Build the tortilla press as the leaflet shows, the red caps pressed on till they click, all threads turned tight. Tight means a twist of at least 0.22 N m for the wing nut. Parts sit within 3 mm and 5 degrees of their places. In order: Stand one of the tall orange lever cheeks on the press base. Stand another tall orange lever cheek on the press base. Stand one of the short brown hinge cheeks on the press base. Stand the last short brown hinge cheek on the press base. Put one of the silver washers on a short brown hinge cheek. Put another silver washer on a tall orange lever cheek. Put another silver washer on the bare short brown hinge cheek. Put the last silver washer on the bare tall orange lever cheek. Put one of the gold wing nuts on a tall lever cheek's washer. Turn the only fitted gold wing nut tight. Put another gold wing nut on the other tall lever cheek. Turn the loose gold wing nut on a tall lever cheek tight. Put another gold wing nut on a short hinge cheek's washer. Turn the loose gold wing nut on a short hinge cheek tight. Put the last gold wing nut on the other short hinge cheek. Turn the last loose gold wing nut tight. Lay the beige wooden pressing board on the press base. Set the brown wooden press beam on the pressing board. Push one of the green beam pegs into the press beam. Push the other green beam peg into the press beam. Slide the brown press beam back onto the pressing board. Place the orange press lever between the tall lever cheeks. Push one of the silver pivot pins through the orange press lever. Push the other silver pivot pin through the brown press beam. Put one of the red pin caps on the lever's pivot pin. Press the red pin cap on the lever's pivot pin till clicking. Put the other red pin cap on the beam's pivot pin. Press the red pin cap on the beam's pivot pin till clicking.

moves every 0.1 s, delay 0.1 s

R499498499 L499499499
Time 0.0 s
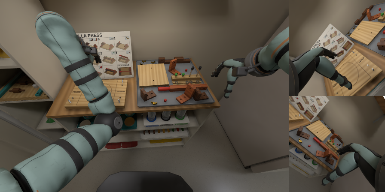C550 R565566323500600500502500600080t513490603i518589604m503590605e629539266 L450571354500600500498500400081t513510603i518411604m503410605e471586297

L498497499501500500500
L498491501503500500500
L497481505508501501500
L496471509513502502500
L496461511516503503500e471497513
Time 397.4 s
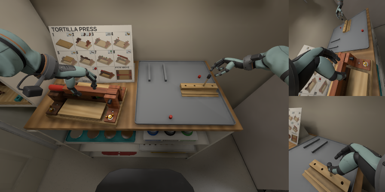C552 R589595364432572485484505599016t513519605i513560605m505537562e623560275 L451575319500600500428500431038t513486604i520436605m505435605e372538264

R492508497
R495503498
hold
hold
R502498499
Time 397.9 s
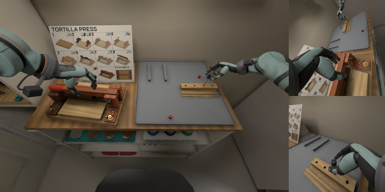C552 R586600363432572485484505599016t513519605i513560605m505537562e623562274 L451575319500600500428500431038t513486604i520436605m505435605e372538264

R503498499t500503500i500497500
Rt500509500i500491500
Rt500503500i500495500
Rt501508498i501493498m500500499
Rt500503500i500496500m500499500
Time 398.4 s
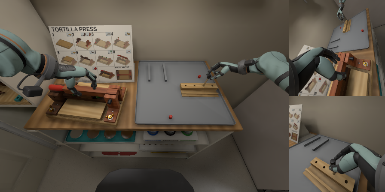C552 R586600364432572485484505599008t513525605i513554606m505537562e623563274 L451575319500600500428500431038t513486604i520436605m505435605e372538264

Rt500503500i500496500
Rt500502499i500497499
Rt501508497i502492497m500500498
Rt501515495i502487495m500500497
Rt501514495
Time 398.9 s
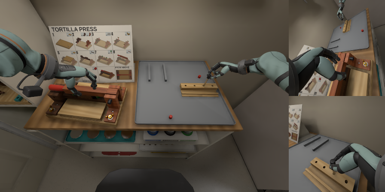C552 R586599364432572485484505599004t513527604i513551605m505536562e623562274 L451575319500600500428500431038t513486604i520436605m505435605e372538264

Rt501514495i502486495m500500497
hold
Rm500500497
hold
hold
Rt501507498i501493498
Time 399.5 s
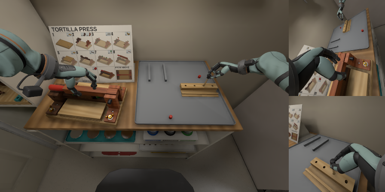C552 R586599364432572485484505599003t513528604i513551605m506536556e623563274 L451575319500600500428500431038t513486604i520436605m505435605e372538264

Rt500499500i500499500m500500501
Ri500501500
Rt500499500i500501500
Rt500499500i500502500
Rt500498500i500503500
Rt500496500i500504500
Rm500500501
Rm500500502
Rt501498500i500502500
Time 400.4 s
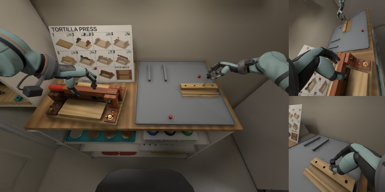C552 R586599364432572485484505599010t512523604i513556605m506536557e623562274 L451575319500600500428500431038t513486604i520436605m505435605e372538264

Rm500500502
Rm500500502
Rt500499501
Rm500500502
hold
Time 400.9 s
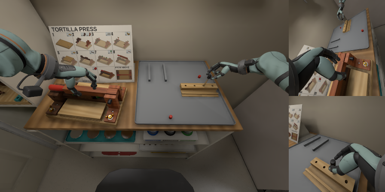C552 R586599364432572485484505599013t513521604i513558605m506536560e623562274 L451575319500600500428500431038t513486604i520436605m505435605e372538264

hold
R499499497
Rt500504500i500497500
Rt500506500i500492500
Rt500506500i500495500
Rt500506500i500495500
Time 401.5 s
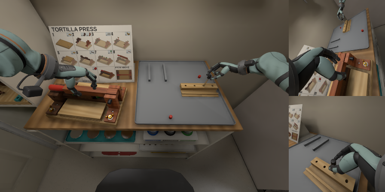C552 R586600363432572485484505599009t513524605i513555605m506536562e623562274 L451575319500600500428500431038t513486604i520436605m505435605e372538264

Rt500502499i500498499
Rt500507498i501492498m500500499
Rt501513495i502486495m500500497
Rt502516494i503484494
Rm500500497
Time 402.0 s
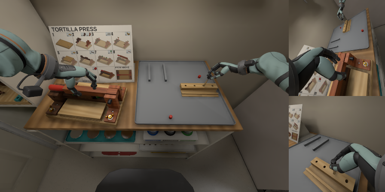C552 R586600363432572485484505599004t513527604i513551605m506536561e623562274 L451575319500600500428500431038t513486604i520436605m505435605e372538264

Rm500500497
Rt501515495i502484494
Rm500500497
hold
R499495499
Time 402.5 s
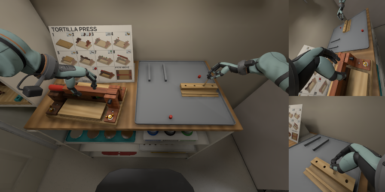C552 R586600363432572485484505599003t513528604i513551605m506536556e623562274 L451575319500600500428500431038t513486604i520436605m505435605e372538264

R499484499t502515495m500500498
R496473497500499498500
R483471489500494491500
R469476480501489484500m500501499
R458485473503485478500
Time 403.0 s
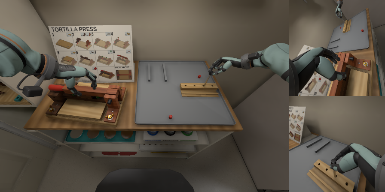C552 R583591361437576483480506598003t513528604i513551605m506536554e624557273 L451575319500600500428500431038t513486604i520436605m505435605e372538263

R451492468504483474500
R448495466505482473500
R448496465507482473500
R448496464509482474500
R449496464510482475500
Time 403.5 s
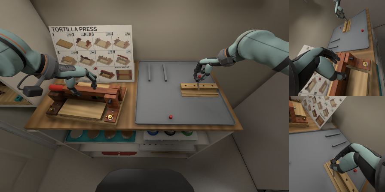C552 R558588344487597479456514589003t513528604i513551605m506537553e623545277 L451575319500600500428500431038t513486604i520436605m505435605e372538264

R449497464511482475500
R448498463512482475500
R449498463514482476500
R450498463515482478500
R451499462516482479500
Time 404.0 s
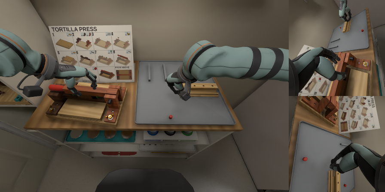C552 R531587325538592506436521574003t513528604i513551605m506537553e603538296 L451575319500600500428500431038t513486604i520436605m505435605e372538264

R455499464517483481500
R465499472514487485500
R476499480510491490500
R489499489505495495500
hold
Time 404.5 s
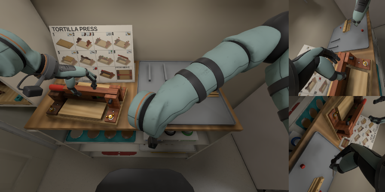C552 R510586310558569543425526561003t513528604i513551605m506537553e566525307 L451575319500600500428500431038t513486604i520436605m505435605e373538264

R502499499
hold
hold
hold
B501503504
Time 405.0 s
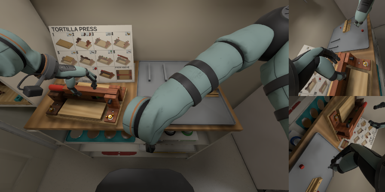C552 R509587310558568545424526560003t513528604i513551605m506537553e563524307 L451575319500600500428500431038t513486604i520436605m505435605e373538264

B504512513
B508523526
B511534538
B513544549
B515552557
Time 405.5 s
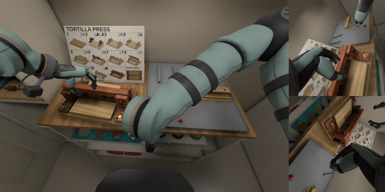C552 R508587310558568545424526560003t513528604i513551605m506537553e561525308 L450575320499600500428500431038t513486604i520436605m505435605e370538264

B516556563
B516559567
B516560568
B516558565
B516554561
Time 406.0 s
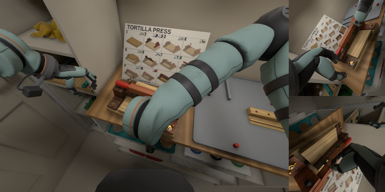C552 R509587309558568544424526560003t513528604i513551605m506537553e563524307 L451575319500600500428500431038t513486604i520436605m505435605e373538263

B514548554
B512540544
B509530533
B506518521
B502507509
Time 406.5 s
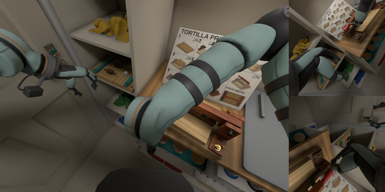C552 R510587309559568544424527560003t513528604i513551605m506537553e566524306 L452575319500600500428500431038t513486604i520436605m505435605e375538263

hold
hold
hold
R497499500500500500500
hold
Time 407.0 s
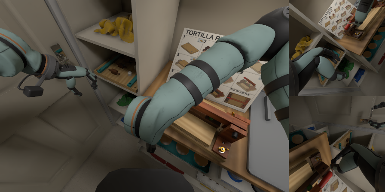C552 R509587310558568544424526560003t513528604i513551605m506537553e563524308 L451575319500600500428500431038t513486604i520436605m505435605e372538264

hold
hold
hold
R502509499
R501520499
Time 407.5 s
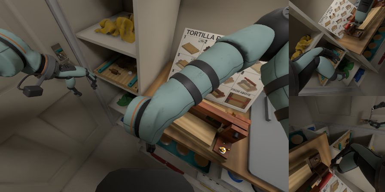C552 R509587310558568544424526560003t513528604i513551605m506537553e564524307 L451575319500600500428500431038t513486604i520436605m505435605e373538264

R501529499t503515495
R501534499
R502530498e500529505
R502521498500500501500
R501510498
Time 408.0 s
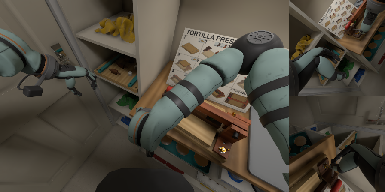C552 R510602310558568544424526560004t514528604i513550605m506537553e562537310 L451575319500600500428500431038t513486604i520436605m505435605e373538264

hold
R501498499
hold
hold
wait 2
R502498499t500515495
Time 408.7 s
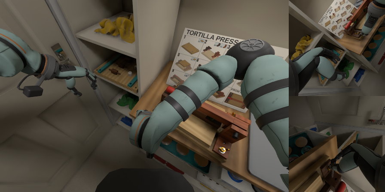C552 R510605310558568544424526560004t515528604i513550605m506537553e562540310 L451575319500600500428500431038t513486604i520436605m505435605e373538264

hold
hold
R501499499
hold
R501499499501500499500
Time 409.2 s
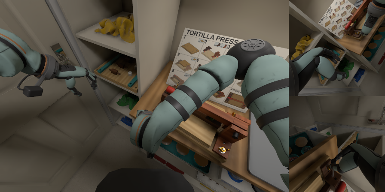C552 R510605310558568544424526560004t514528604i513550605m506537553e562540310 L451575319500600500428500431038t513486604i520436605m505435605e373538264

R500498499503499498500
R500498500504498497500
R501498501505498497500
R502498502504499497500
R504498503
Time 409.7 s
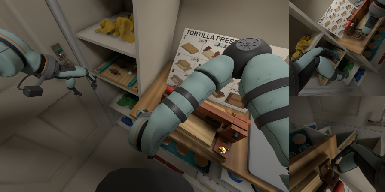C552 R510605311560563549424525560004t514528604i513550605m506537553e559539310 L451575319500600500428500431038t513486604i520436605m505435605e373538264

R505499503
R503499501
hold
hold
hold
hold
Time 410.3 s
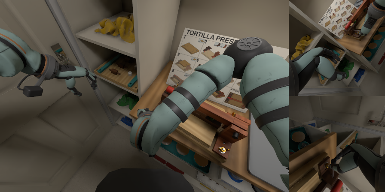C552 R511605312561562550424526560004t514528604i513550605m506537553e560538310 L451575319500600500428500431038t513486604i520436605m505435605e373538264

R502498500
R503498502
R503498502
R504498503
R504498503
R504499503
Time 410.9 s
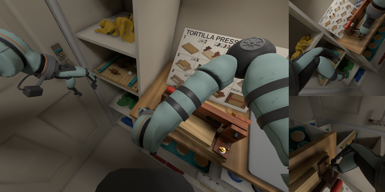C552 R512605314561562550424526560004t514528604i513550605m506537553e562539310 L451575319500600500428500431038t513486604i520436605m505435605e373538264

R504499503
R504498503t499515495
R504498503
R504499503
R504499503
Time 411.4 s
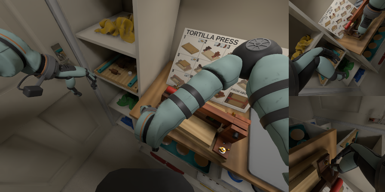C552 R514605316561562550424526560004t513528604i513550605m506537553e565539310 L451575319500600500428500431038t513486604i520436605m505435605e373538264

R505498503
R504498503
R504499503500499500500
R504499503
R504498503
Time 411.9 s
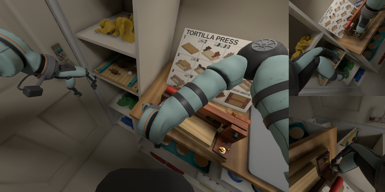C552 R516605318560562550424526559004t513528604i513550605m506537553e569540310 L451575319500600500428500431038t513486604i520436605m505435605e373538264

R504498503
R504498503
R504498503
R504499503
R504499503
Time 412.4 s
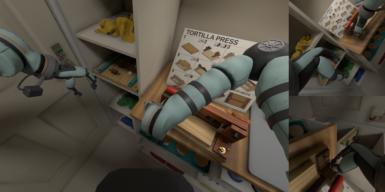C552 R517604321560562551424526559004t513528604i513550605m506537553e572540309 L451575319500600500428500431038t513486604i520436605m505435605e373538264

R504499503
R504499503
R504498503
R504498503
R504499503
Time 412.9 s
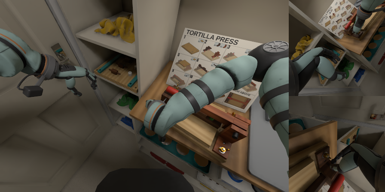C552 R519605323560562551424526559004t513528604i513550605m506537553e575540309 L451575319500600500428500431038t513486604i520436605m505435605e373538264

R504499503
R504498503
R504498503
R504499503
R505499503
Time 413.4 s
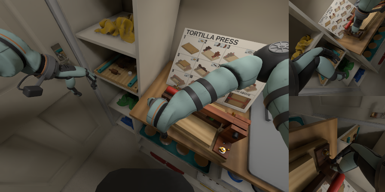C552 R521605325560562551424526559004t513528604i513550605m506537553e578540308 L451575319500600500428500431038t513486604i520436605m505435605e373538264

R505498503
R504498503
R504499503
R504499503t502515495
R504499503
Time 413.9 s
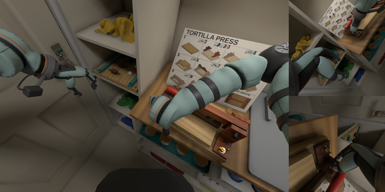C552 R523605328560562551424526559004t513528604i513550605m506537553e580540307 L451575319500600500428500431038t513486604i520436605m505435605e373538264

R503498502
hold
hold
R501499499
hold
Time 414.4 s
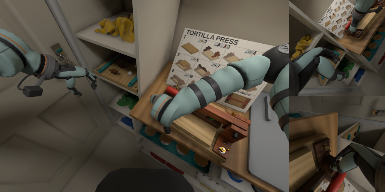C552 R524605329560562551424526559004t513528604i513550605m506537553e582540307 L451575319500600500428500431038t513486604i520436605m505435605e373538264

Re504510499
Re509525498
Re512534496
R501499499e511536494
Re508534493
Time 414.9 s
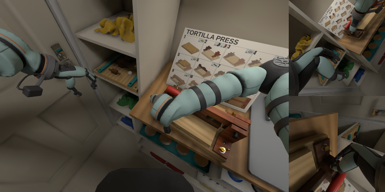C552 R524605329560562550424526559004t513528604i513550605m506537553e585549306 L451575319500600500428500431038t513486604i520436605m505435605e373538264

hold
hold
hold
Rt501514495i503485494
Rt500507498i501493498
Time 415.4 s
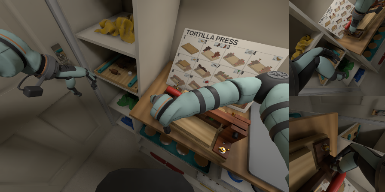C552 R524605329560562551424526559004t513528604i513550605m506537553e587558304 L451575320500600500428500431038t513486604i520436605m505435605e373538264

Rt500499500i499500500
Ri499501500
Rt500499500i500502500
Rt500498500i500502500
Rt500497500i500503500
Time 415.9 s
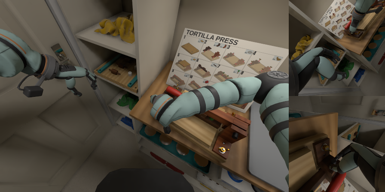C552 R524605329560562551424526559007t513526604i513553605m506537553e587558304 L451575319500600500428500431038t513486604i520436605m505435605e373538264

Rt500494500i500506500m500499503
Rm500499506
Rm500499506
Rm499500505
Rm499500504
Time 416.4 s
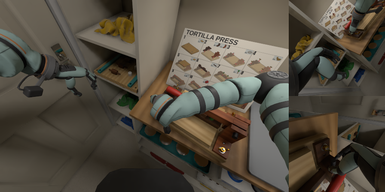C552 R524605329560562551424526559015t513520604i513559605m506536559e587558304 L451575320500600500428500431038t513486604i520436605m505435605e373538264

hold
R496493495
R489485489t500499500m500501501
R496475493
R511466505
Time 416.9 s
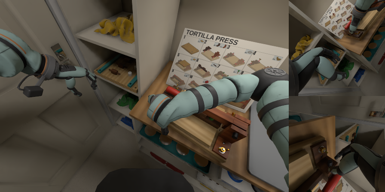C552 R521601327560562551424526559016t513519604i513560605m505536562e584556306 L451575319500600500428500431038t513486604i520436605m505435605e373538264

R524461514e529478491
R531461519
R529467518
R522474514
R513483508
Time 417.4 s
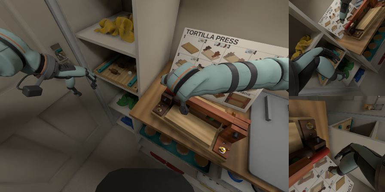C552 R534581335560562551423526559017t513519604i513560605m505537562e597544300 L451575319500600500428500431038t513486604i520436605m505435605e372538264

hold
hold
R500499499
hold
B499496494
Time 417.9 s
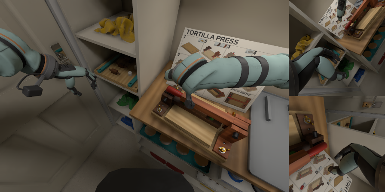C552 R536579337560562551424526559017t513519604i513560605m505537562e601542298 L451575319500600500428500431038t513486604i520436605m505435605e373538264

B496486480
B491474463
B488464450
B486459443
B486459443
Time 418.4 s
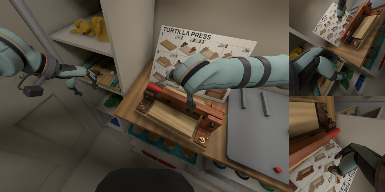C552 R538579336560562551424526559017t513519604i513560605m505537562e599542300 L452575319500600500428500431038t513486604i520436605m505435605e371538261

B488465451
L493500499 B492475465
B496488483
B500492488
B504484477
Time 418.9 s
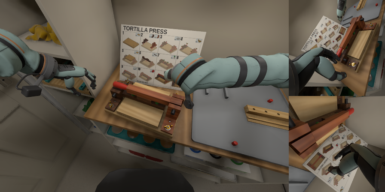C552 R535579337560562551423525559017t513519604i513560605m505537562e598542300 L450574320499600501428500431038t513486604i520436605m505435605e370538263

B506471461
B506461449
B507455442
B507456444
B505464452
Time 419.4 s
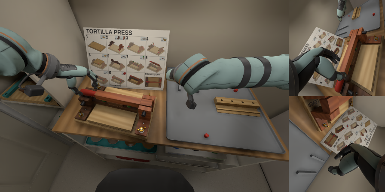C552 R537579336560562550424526559017t513519604i513560605m505537562e597542298 L451575319499600500428500431038t513486604i520436605m505435605e368538260

B503476467
B502490485
hold
hold
hold
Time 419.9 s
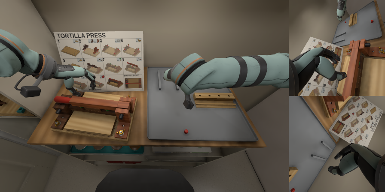C552 R536579337560561551424526559017t513519604i513560605m505537562e600542299 L450575319500600500428500431038t513486604i520436605m505435605e372538263

hold
hold
hold
hold
hold
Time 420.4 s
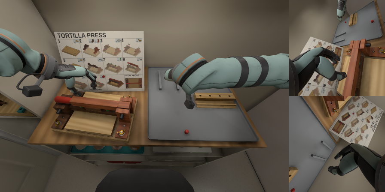C552 R536579337560562551424526559017t513519604i513560605m505537562e600542298 L451575319500600500428500431038t513486604i520436605m505435605e372538263

hold
R513505505502506501500
R528511513503514502500
R540516519504520502500
R547520523506524502500
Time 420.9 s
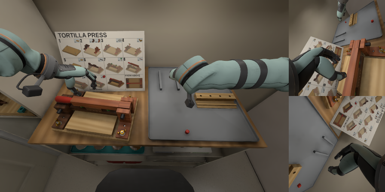C552 R544582341566561543433523570017t513519604i513560605m505537562e603544297 L451575319500600500428500431038t513486604i520436605m505435605e373538264

R550523525507526501500
R551523526507527500500
R552523526507527499500
R552522526507526498500
R552522526507526498500
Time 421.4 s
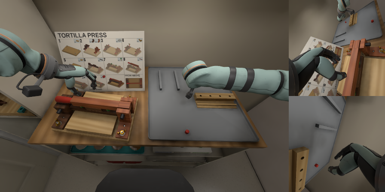C552 R573596354580558513476512596017t513519604i513560605m505537562e608551293 L451575319500600500428500431038t513486604i520436605m505435605e372538263

R551523526507526497500
R551523526507526496500
R548522524506524496500e480515511
R533523516504516497500e481513510
R517522508502508498500
